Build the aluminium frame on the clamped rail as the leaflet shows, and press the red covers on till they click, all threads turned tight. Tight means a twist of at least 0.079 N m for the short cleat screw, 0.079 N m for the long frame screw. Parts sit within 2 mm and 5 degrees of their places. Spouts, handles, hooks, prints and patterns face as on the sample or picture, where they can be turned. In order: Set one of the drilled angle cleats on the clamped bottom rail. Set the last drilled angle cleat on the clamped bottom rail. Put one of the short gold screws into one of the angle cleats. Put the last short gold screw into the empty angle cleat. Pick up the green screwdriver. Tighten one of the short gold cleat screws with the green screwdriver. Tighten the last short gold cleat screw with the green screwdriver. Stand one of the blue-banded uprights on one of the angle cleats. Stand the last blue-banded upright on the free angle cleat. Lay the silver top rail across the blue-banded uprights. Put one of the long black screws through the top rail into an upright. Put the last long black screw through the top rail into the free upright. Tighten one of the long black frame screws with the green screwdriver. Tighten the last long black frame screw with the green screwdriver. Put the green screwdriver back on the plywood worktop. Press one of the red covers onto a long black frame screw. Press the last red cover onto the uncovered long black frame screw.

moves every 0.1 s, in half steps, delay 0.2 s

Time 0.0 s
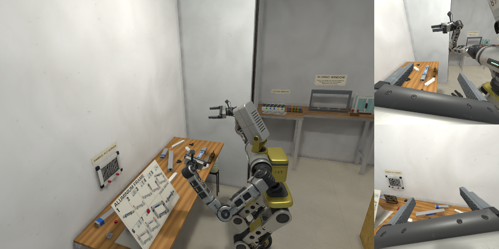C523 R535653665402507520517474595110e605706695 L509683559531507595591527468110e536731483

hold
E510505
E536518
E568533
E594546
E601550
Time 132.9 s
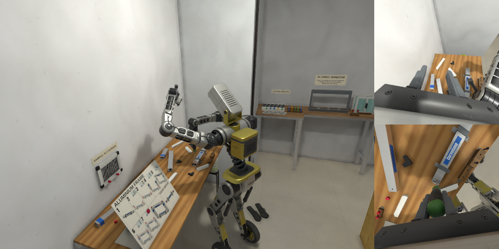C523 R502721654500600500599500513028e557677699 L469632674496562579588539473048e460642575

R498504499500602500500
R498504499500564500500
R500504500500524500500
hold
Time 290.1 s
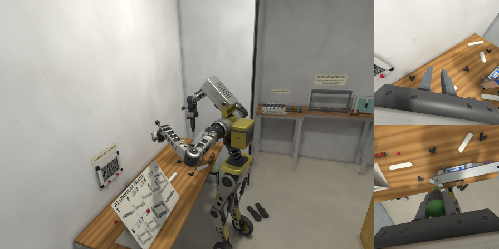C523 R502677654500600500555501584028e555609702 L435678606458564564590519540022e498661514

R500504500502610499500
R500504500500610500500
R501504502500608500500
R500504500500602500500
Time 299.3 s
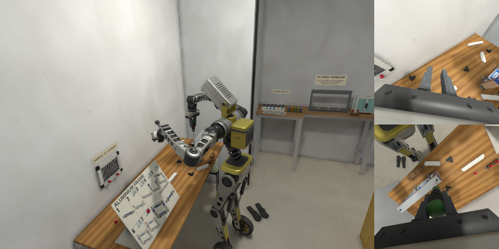C523 R502676654500600500439500421028e544632712 L435678607458564564590519540022e498661514

R500506500500438500500
R500512500500484500500
R500508500500540500500
R500504500502582499500
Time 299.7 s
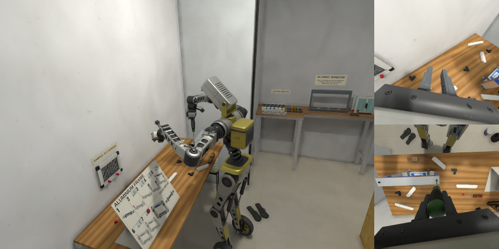C523 R502677654500600500482500402028e542636713 L435678606458564564590519540022e498661514

R500504500502600499500e510474497
R500504500500602500500
R501504502500602500500
R500504503500602500500
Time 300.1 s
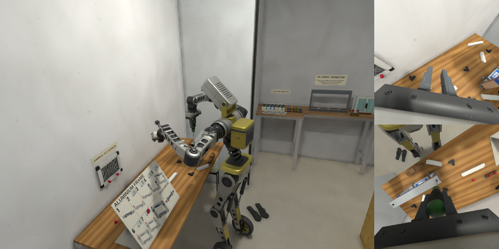C523 R502677654500600500418500442028e544631712 L435678606458564564590519540022e498660514

R498504501500604500500e512472493
R500504500500604500500
R500504500502602499500
R500504500502602499500
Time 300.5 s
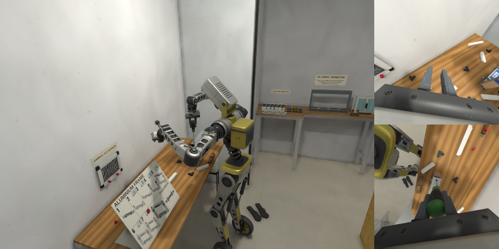C523 R502677654500600500400500506028e547626711 L435678606458564564590519540022e498661514

R500504500500604500500e514470489
R501504502500604500500
R501504502500602500500
R500504500502602499500
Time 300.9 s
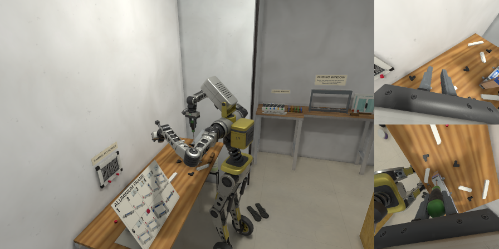C523 R502677654500600499440500580028e550620709 L435678606458564564590519540022e498661514

R500504500502604499500e516466478
R500504500502598499500
R500504500500562500500
R501504502500524500500
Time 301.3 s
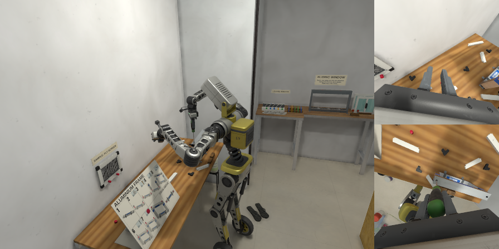C523 R502677654500600500506500600028e553613705 L435678606458564564590519540022e498661514

hold
hold
R498504501502492499500
R498504501502482499500
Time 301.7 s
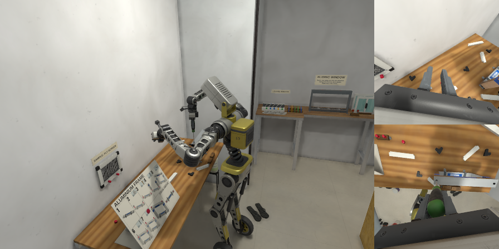C523 R502677654500600500510500600028e553613705 L435678606458564564590519540022e498661514

R500502500500484500500
R501500502
R501494502
R500488500
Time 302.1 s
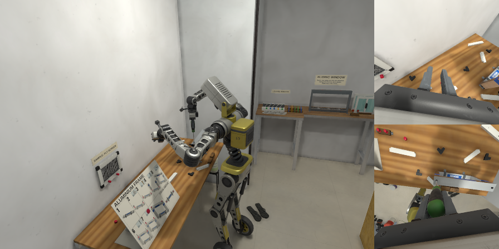C523 R502677654500600500501500600028e553613705 L435678606458564564590519540022e498661514

R500486500
R500488500
R500492500
hold
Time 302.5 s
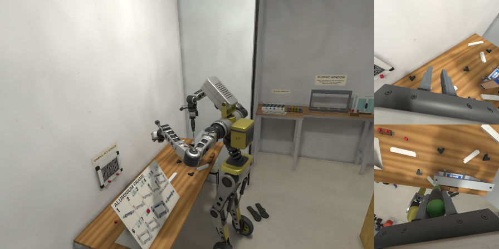C523 R502675654500600500501500600028e553613705 L435678606458564564590519540022e498661514

hold
hold
R500490500
R500478500
R496468498493502498500
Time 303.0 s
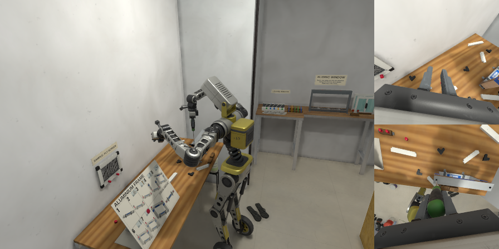C523 R502674654500600500501500600028e554612705 L435678606458564564590519540022e498661514

R490464497485506496500
R486476495476510495500
R482490493471512494500 L500498500
R480496493468514494500 L500488500
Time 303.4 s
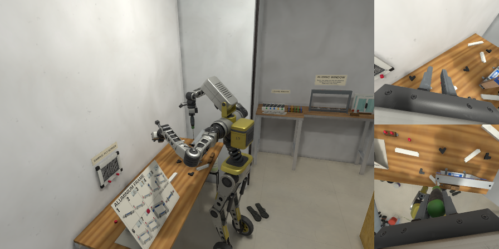C523 R500667654502599489505510599028e554614707 L435678606458564564590519540022e498661514

R478496494468516494500 L501476502500500500533
R478498491468516494500 L510466510501506494500
R478498491468514494500 L520460517503512488500
R478498494468514494500 L534468529507518482500
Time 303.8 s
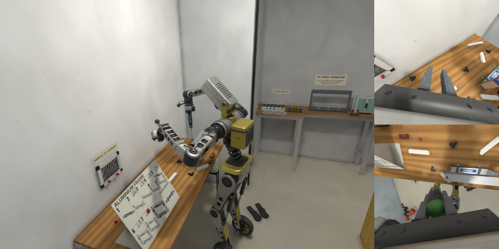C523 R496666652504594466517533593028e552621712 L436673607460565565591517538052e496661515

R478496494468514494500 L546482538508524477500
R478494494467514492500 L551486542508526474500
R478496494467514492500 L551486542507526472500
R478496494468516494500 L551486542507526472500
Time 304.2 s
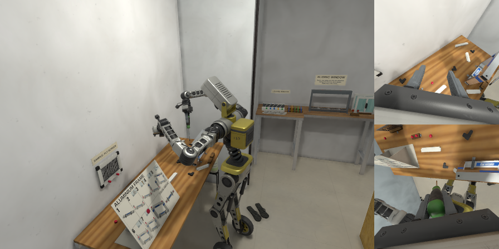C523 R491666651504584446527551582028e551629717 L443668614479566572597503525055e490660519

R478494494468516494500 L550488540508528474500
R478494494468514494500e500532517 L552486539508528474500
R478494497468514494500 L552486539507526472500
R478494497468516494500 L552486539507526472500
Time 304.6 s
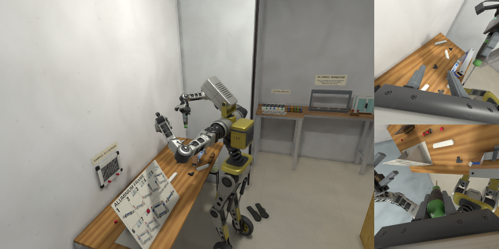C523 R487665649500568427538567563028e551636722 L455665622507563577598482505055e484659524

R476494495467516492500 L550486537508526474500
R478494497467514492500 L548484534508526474500
R476492498469514496500 L544484532508524477500
R482494499476510495500 L534488525507518482500
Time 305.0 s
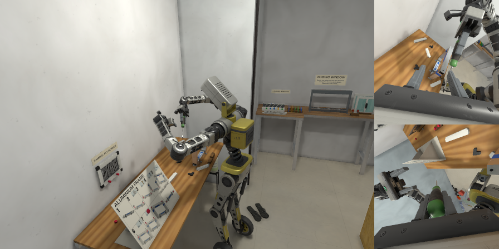C523 R481664649494549413548578540028e551645725 L466662631535555576592463485055e477658530

R489496498483506498500 L521492514503510488500
R496498498492504499500 L509498506
L504500502502502499500
R500500500
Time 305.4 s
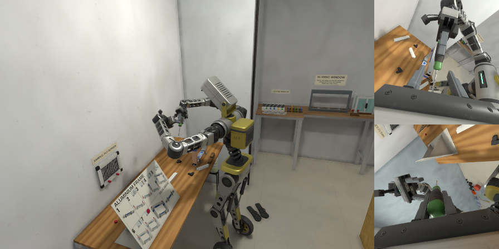C523 R478663648489534407553582523028e551651726 L472660635550547573584453473055e474658534

L500500500500500500500
hold
L504504509
L512510519
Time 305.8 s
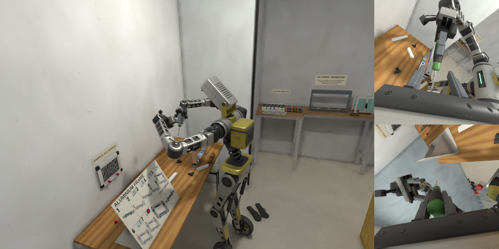C523 R478663648489534407553582524028e551651726 L472660635550547573584453473055e474658534

L519518528
L521522532
L520520527e493496510
L516514521
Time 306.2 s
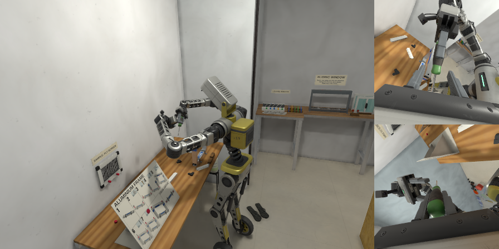C523 R478663648489534407553582524028e551651726 L476664642550547573584453473055e472659536

L508508511
hold
hold
L500498500499500498460
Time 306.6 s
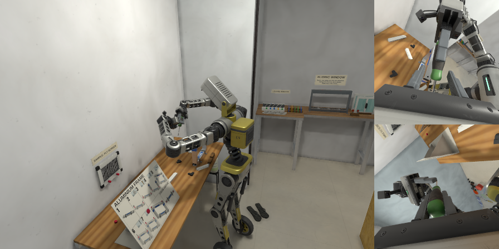C523 R478663648489534407553582524028e551650726 L478665644550547573584453473055e471658537

L500498500499500498460
L500500500500500500463
L500500500
hold
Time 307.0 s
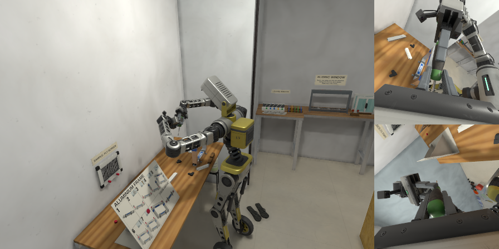C523 R478663648489534407553582524028e551650726 L478665644550547573584452473026e471658537

hold
R500498500500500500522
hold
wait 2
R501500504
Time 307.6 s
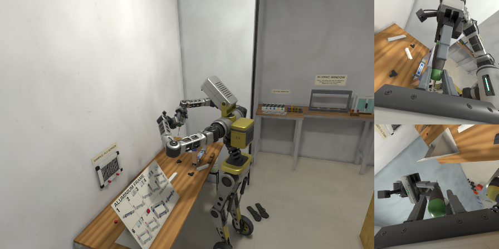C523 R478662648489534407553582524050e551650726 L478665644550547573584453473026e471658537

R502496513
R504490529
R505484546
R506480555
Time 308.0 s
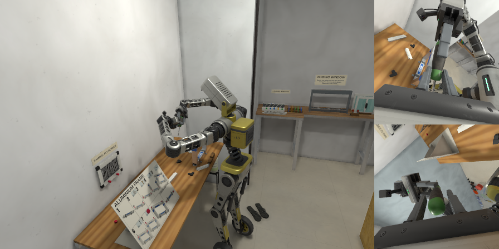C523 R479661653489534407553582524050e552650727 L478665644550547573584453473026e471658537

R507478560
R507480550
R504486535
R502494519
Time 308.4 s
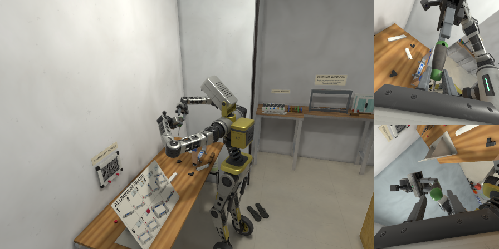C523 R480657664488534407553582524050e556649730 L478665644550547573584453473026e471658537

hold
hold
hold
B498500495
B494500482
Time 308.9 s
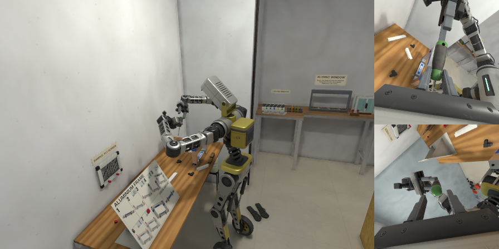C523 R480656666489534407553582524050e556649730 L478665644550547573584453473026e471658537

B488500464
R504498502 B483501448
L504498502 B480501440
B480501441
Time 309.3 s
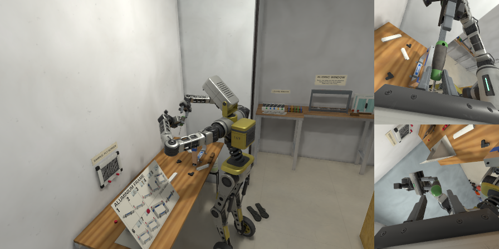C523 R489656672480534408555582518050e571649729 L484665650557547567581453465026e467658545

R500500500 B482501449
B487501462
B494500481
R496500499 L496500499
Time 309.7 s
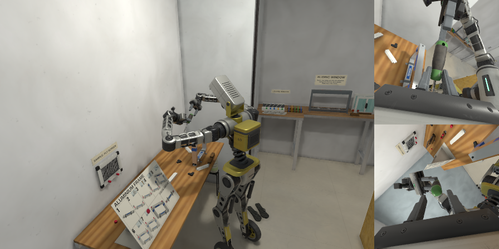C523 R505656680466534413557582510050e594649723 L497665659567547558574453453026e463658558

hold
R498500499
L501500498
hold
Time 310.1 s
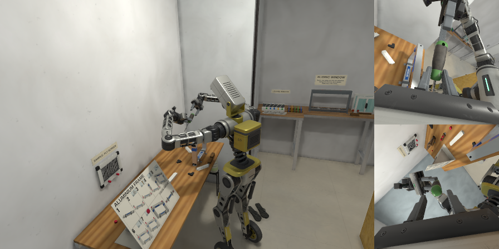C523 R505656680465534413557582509050e595649723 L497665659567547557574453452026e463658558

hold
R500492500
R500480500
R500462500
R500448500
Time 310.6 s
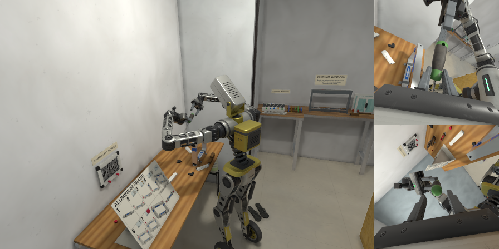C523 R505655680465534413557582509050e595648722 L497665659567547557574453452026e463658558

R501430498
R501416498 L500498500
R498408499 L500488500
R498406499 L500478500
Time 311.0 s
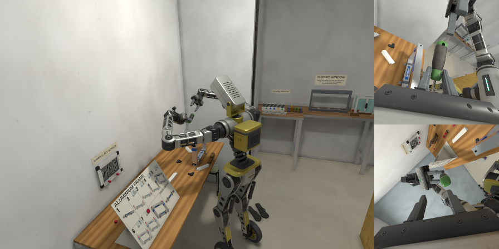C523 R505642680465534413557582509050e593641720 L497665659567547557574453452026e463658558

R500408500 L494474501496496499500
R500410500 L486478504490490497500
R500422500 L474504507481482495500
R500436500 L460534512472474491500
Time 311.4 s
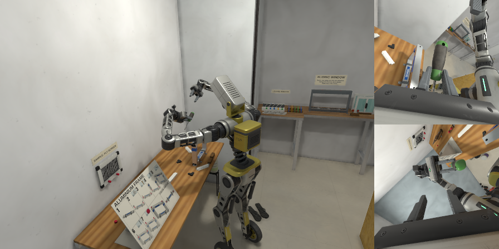C523 R505622680465535413557582509050e588631714 L496661659566548558575451455026e462657560

R498456499 L448552515463466489500
R498474499 L442562515456462488500
R500488500 L440566514456460488500
L439566513456460488500
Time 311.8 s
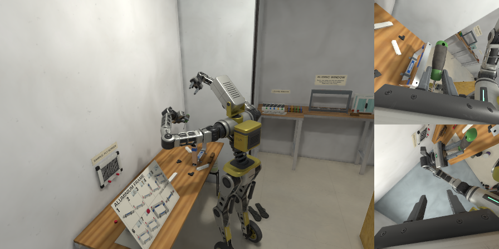C523 R505609680465535413557581509050e584626709 L487668662557558558577439485026e462657562

L440566509456458491500
L439564506458458492500
L442562500459456493500
L442562495460456496500
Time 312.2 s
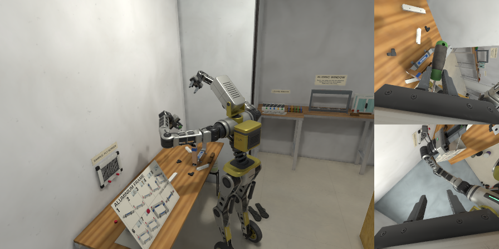C523 R505608680465534413557582509050e584625709 L472685664544574551568435534026e460658566

L445562490461456498500e498490516
L447562486463456499500e496494518
L446560481464456500500e496500518
L449560478465456503500e498498516
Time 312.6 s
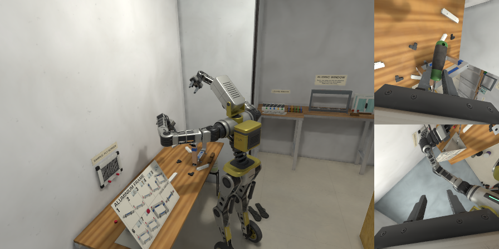C523 R505609680465534413557582509050e584625709 L461697663532585542551447568026e459657570

L449556475467456507500
L448554472467458507500
L451556469468458508500
L450558466471456511500
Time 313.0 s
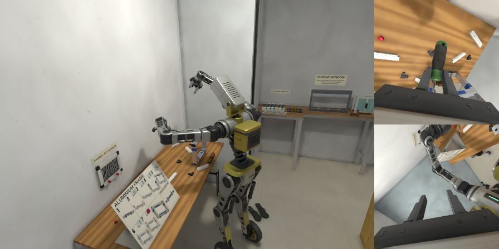C523 R505608680465534413557582509050e584625709 L448711657517596524522473594026e459657574

L450556466472456513500
L450554463473458515500
L450554463475458519500
L450554460477458520500
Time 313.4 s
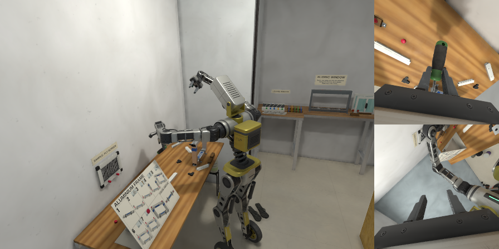C523 R505608680465534413557582509050e584625709 L437724650503600506491494599026e458658578

L451552459478460521500
L451552459479460524500
L451550459481462528500
L454550459481464528500
